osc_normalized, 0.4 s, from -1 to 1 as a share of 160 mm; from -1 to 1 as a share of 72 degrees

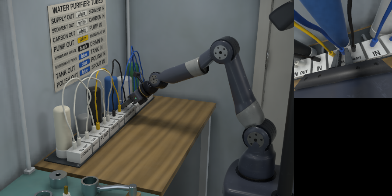R 688 -67 871, 77 -1 -63, -1 -100 0, 14. Base. Camera -54 1499 1526, 35 -87 -34, -93 -37 0

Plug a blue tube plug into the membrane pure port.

[-0.002, -0.005, 0.001, 0.000, 0.000, 0.000, 0.56, 0.000, 0.000, 0.000]
